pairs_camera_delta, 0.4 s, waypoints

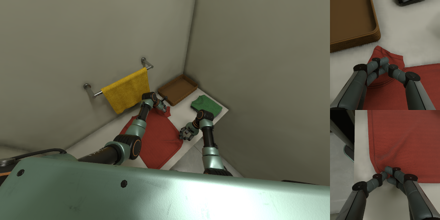R 125 192 767, -44 66 61, -63 -71 32, 0, tips 0 -3 145, 12 8 149, -12 12 144. L -2 -12 880, 40 27 88, 42 80 -43, 0, tips 0 2 141, 12 0 145, -12 -2 145. Base. Head 5 57. Camera 790, 0 -54 -84

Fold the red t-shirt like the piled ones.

R: position x=+0 y=+0 z=-3 rotation rx=-0.5 ry=-1.6 rz=+0.9 thumb thumb_x=+0 thumb_y=+13 thumb_z=-7 index index_x=+0 index_y=-18 index_z=-8 middle middle_x=+0 middle_y=-2 middle_z=+0 | L: position x=-5 y=+0 z=-8 rotation rx=+0.2 ry=+1.1 rz=-1.2 grip=+1 thumb thumb_x=+0 thumb_y=+6 thumb_z=+1 index index_x=+0 index_y=-8 index_z=+3 middle middle_x=+0 middle_y=-5 middle_z=+2 | base forward=+0 left=+0 turn_left=+0.0
